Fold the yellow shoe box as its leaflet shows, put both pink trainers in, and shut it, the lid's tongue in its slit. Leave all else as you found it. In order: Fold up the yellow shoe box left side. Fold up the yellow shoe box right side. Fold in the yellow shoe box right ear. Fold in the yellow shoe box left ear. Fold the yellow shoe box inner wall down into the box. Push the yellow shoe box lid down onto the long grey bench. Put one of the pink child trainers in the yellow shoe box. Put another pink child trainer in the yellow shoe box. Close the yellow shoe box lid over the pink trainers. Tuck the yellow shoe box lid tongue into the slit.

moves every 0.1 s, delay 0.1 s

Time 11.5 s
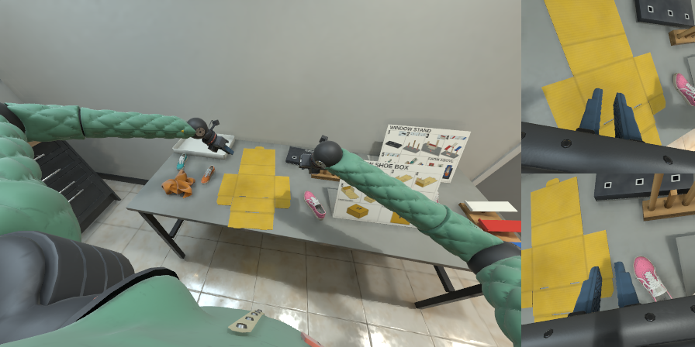C545 R547635398495582558600509497019e647619291 L460643432550582529578472444016e339550344 E521544

R453530532495499501500 L467532501498481508500
R453530531495499501496 L467533499498482508497
R452530531494499501500 L469535500497483509500
R453530531495500500492 L472536501496484510495
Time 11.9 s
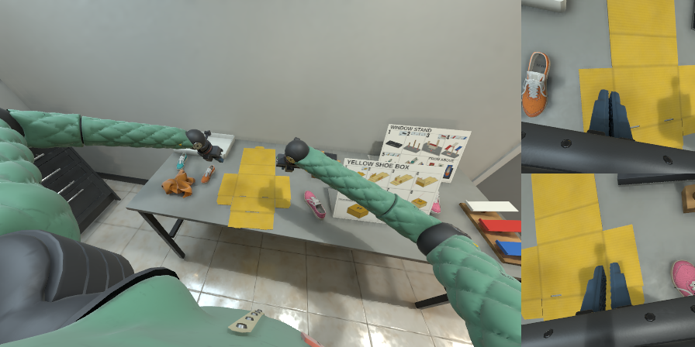C545 R526650412493586550600510498008e627624306 L445657433531588537593481468002e338553342 E521545

R455531531495500500500 L479538503494488510500
R458533530495499501500 L487541505491492511500
R470534526496499501500 L497542508489497511500e538514539
R480537521497500501500 L503539508488501510500e542515540
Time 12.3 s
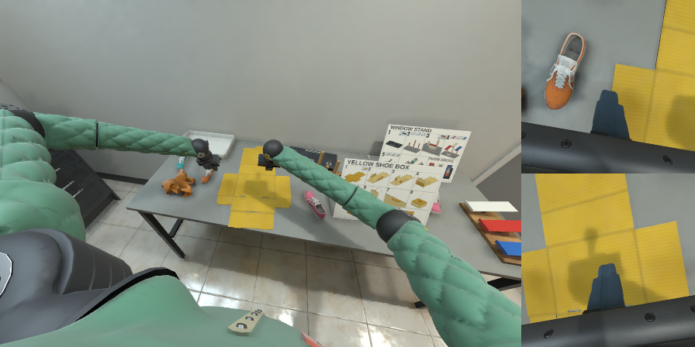C545 R507664426492590542600509498000e605626318 L436675435511594532599493487000e346556350 E521545

R489539517498500501500 L504524504492501507500
R494538513499500501500 L502506501
R499523506
R501507501 L500496497500500500500
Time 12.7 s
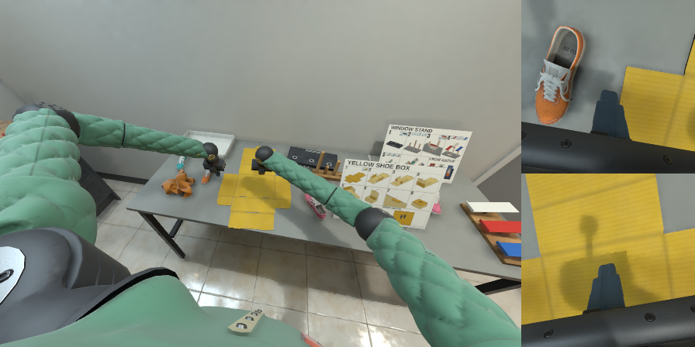C545 R499682434491592538599510497000e591629319 L437688437501598521599502486000e355560358 E521545

R502498500500500500500 L501497498
hold
hold
hold
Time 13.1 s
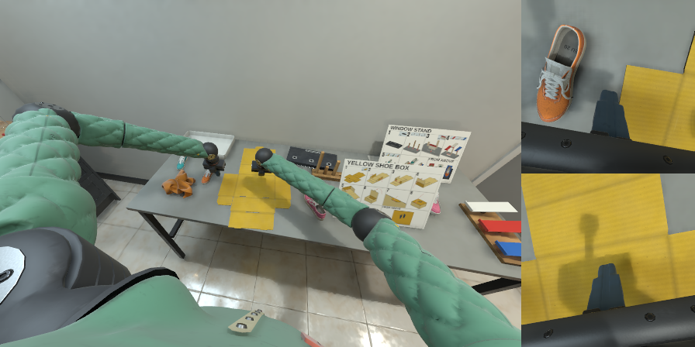C545 R499684435492592538599510497000e590630321 L437687437501598521599502486000e356560359 E521545

hold
R501497497 L500497498
R501496497 L500496497
R501496498
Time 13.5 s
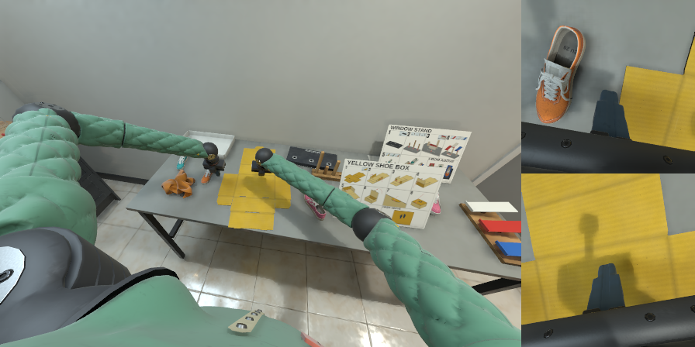C545 R500685435492592538599510497000e590630320 L437687437501598521599502486000e355560359 E521545

R501497498
hold
hold
L501498498
Le502510501
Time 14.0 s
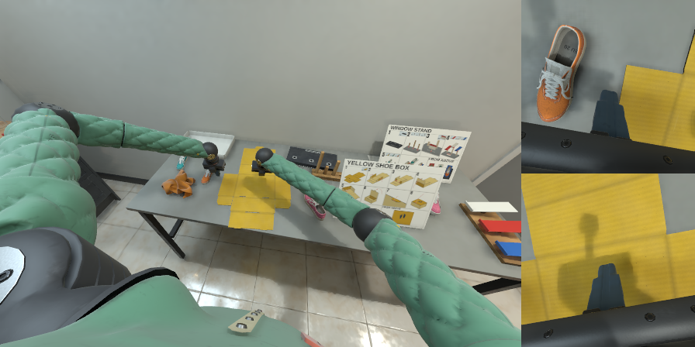C545 R500684435491592538599510497000e591630320 L437687437501598521599502486000e355560359 E521545

Le499516498
Le499520497
Le499519497
Le500520497
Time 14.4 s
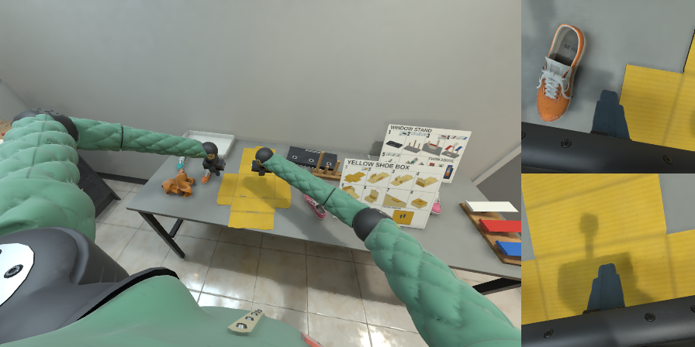C545 R500684435492592538599510497000e591630320 L437687437501598521599502486000e353565356 E521545

Le500520497
Le500517497
Le501520497
Le501519497
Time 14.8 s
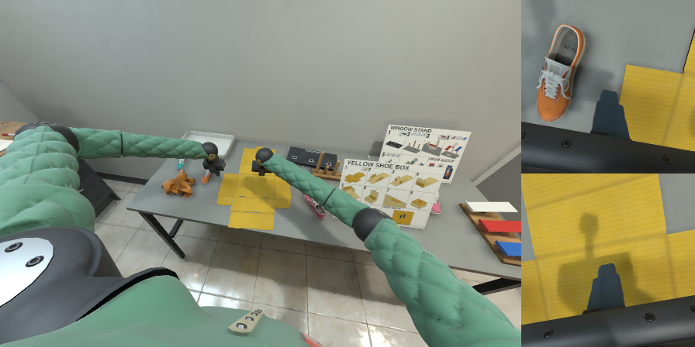C545 R500684435491592538599510497000e591630320 L437687437501598521599502486000e351572353 E521545

Le502520497
Le502519497
Le502518497
Le502519497
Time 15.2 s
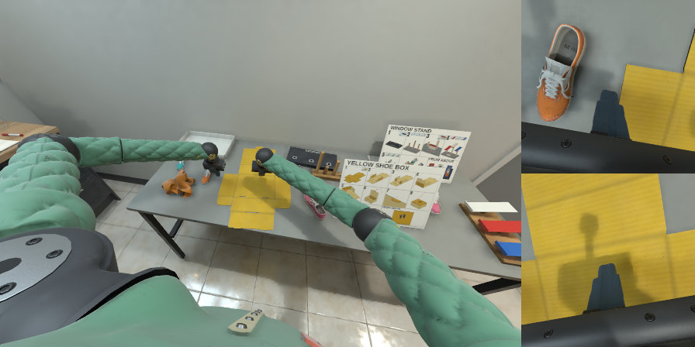C545 R500684435491592538599510497000e591630320 L437687437501598520599502486000e349579350 E521545

Le503520497
Le504521497
Le504520497
Le503519496
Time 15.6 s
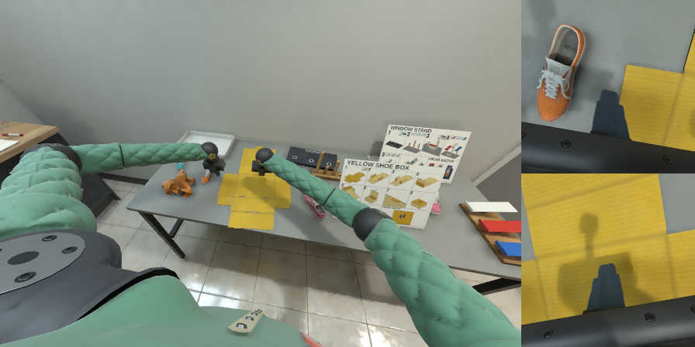C545 R500684435491592538599510497000e591630320 L437687437501598520599502486000e348585347 E521545

Le504521496
Le505522496
L500498499e505522496
Le505522495
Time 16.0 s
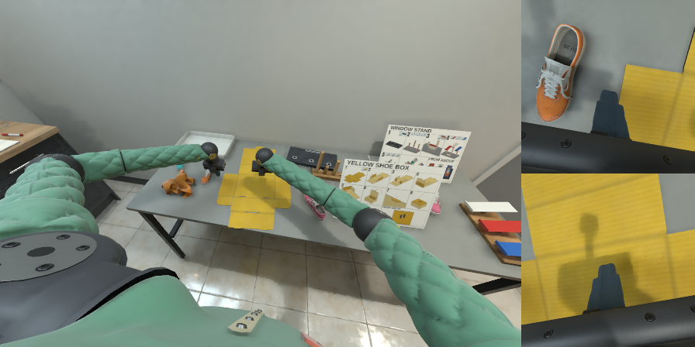C545 R500684435491592538599510497000e591630320 L437687437501598520599501486000e348592344 E521545

Le506523495
Le507524495
Le507525494
Le508525494
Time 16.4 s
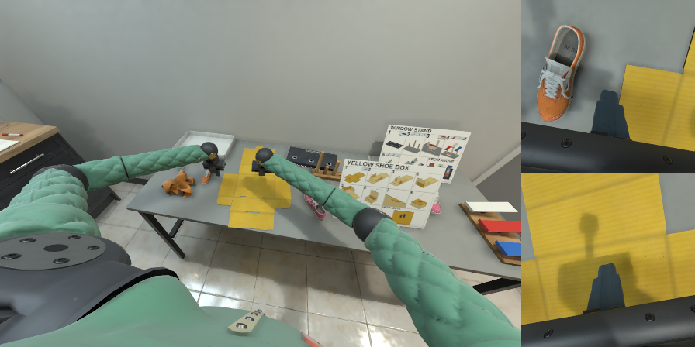C545 R500684435491592538599510497000e591630320 L437687437501598520599501486000e348600340 E521545

Le509526494
Le509526494
Le510527493
Le512528493
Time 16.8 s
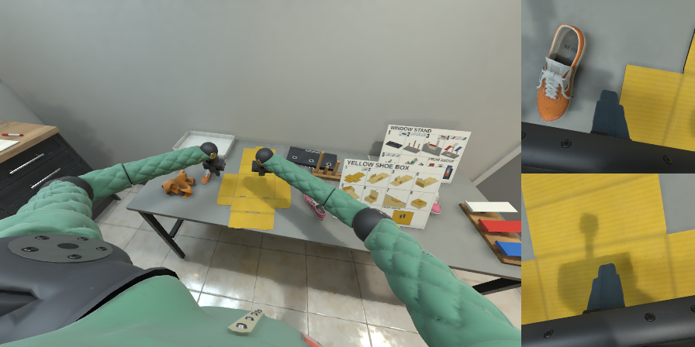C545 R500684435491592538599510497000e591630320 L437687437501598520599501486000e349609336 E521545

Le513529492
Le514530492
Le515531491
Le517531491
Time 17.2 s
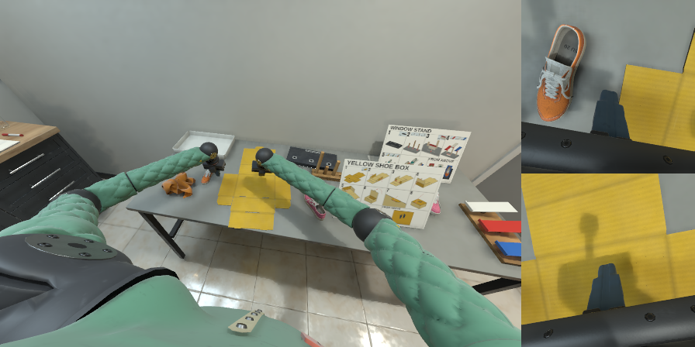C545 R500684435491592538599510497000e591630320 L437687437502598521599501486000e352619331 E521545

Le518531492
Le518528493
hold
hold
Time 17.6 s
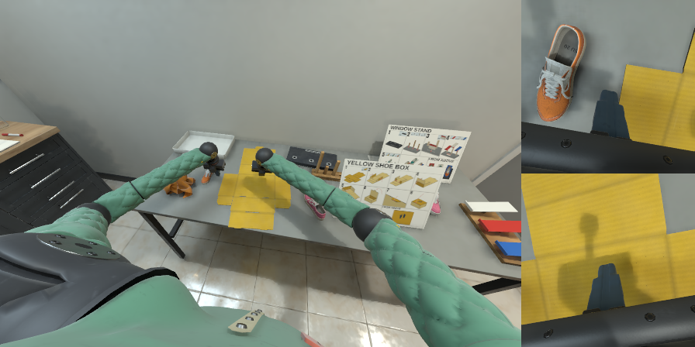C545 R500684435491592538599510497000e590630320 L437687437502598520599501486000e357631326 E521545

hold
R501514500 L502509499493502501500
R502528501 L504518500485504501500
R502527500 L504519501483504501500
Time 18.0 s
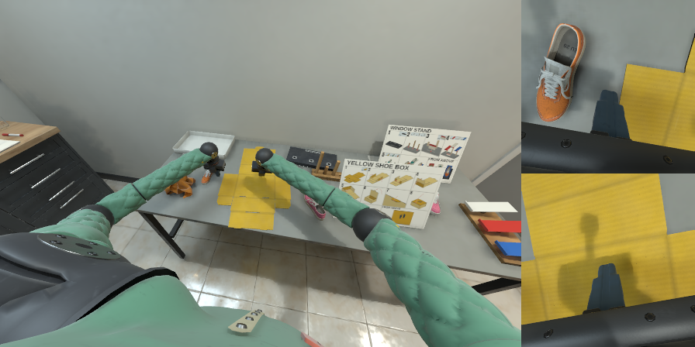C545 R500686435491592538599510497000e590630320 L437689437501599517599501485000e359632328 E521545

R501516499501501501500 L504513499486503501500
R500505498 L506505498492502501500
R500504498500500500500 L508500497
R500504498 L506500498
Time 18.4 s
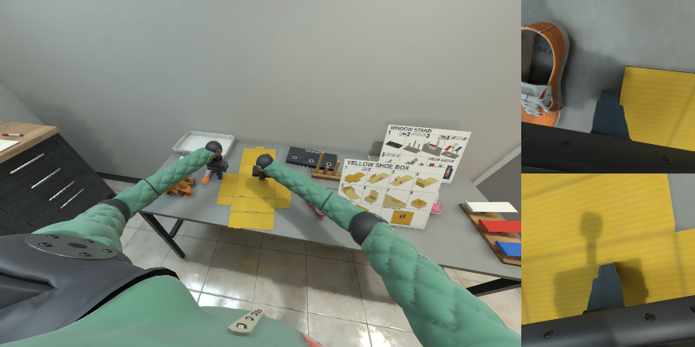C545 R500694436491592539599511497000e588633319 L439695437500600497598499480000e367634334 E521545

L504498499502500500500
L504495499508500499500
L503491499515500498500e490503486
L503488499518500498500
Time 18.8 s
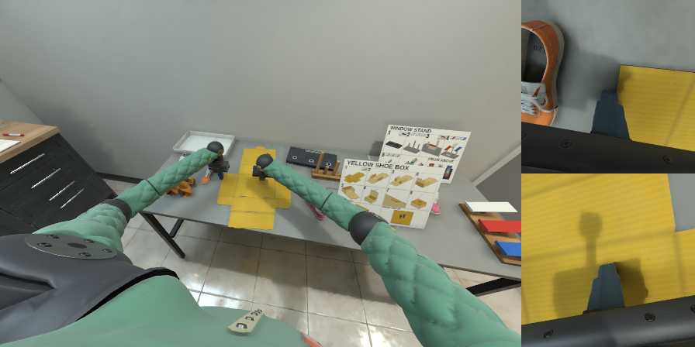C545 R500694436492592538599510497000e588633319 L440695437499600501598501480000e367634334 E521545

L504487498519499498500
L505488498518496497500
R500504498 L506489498517493495500
L506489498512493491500
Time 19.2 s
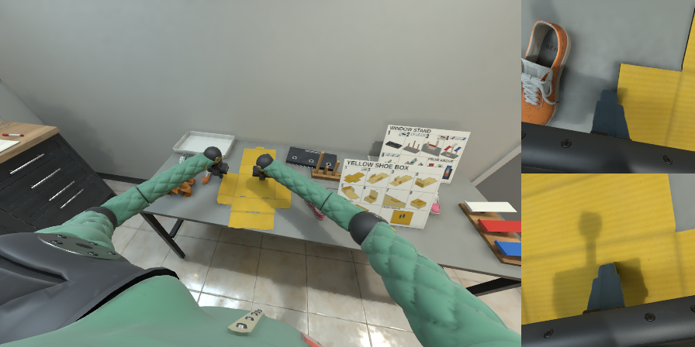C545 R500694436492592538599510497000e588633319 L441691438501596527599503484000e359634325 E521545

L507488498507495487500
L508488498504497485500
L508487498502500484500
L510486498500503483500
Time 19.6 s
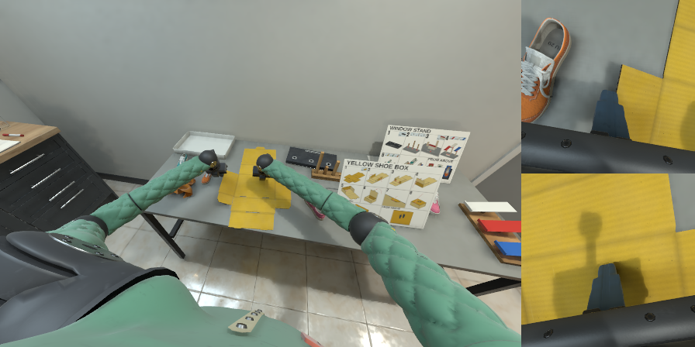C545 R501694436492592538599510497000e588633319 L443687438513591539599489492000e355636318 E521545

L512485498499505484500
L516486498499506486500
L521487498500505489500
L527490497500503493500
